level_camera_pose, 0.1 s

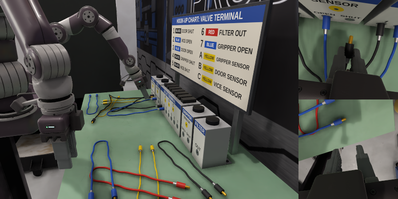R -193 283 373, 0 100 0, 7 0 -100, 30. L -21 365 1034, 40 91 7, 16 1 -99, 15. Base. Camera 448, 0 35 94, 100 1 0
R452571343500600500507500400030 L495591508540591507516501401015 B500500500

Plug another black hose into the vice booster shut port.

L499599510540591510522501402000
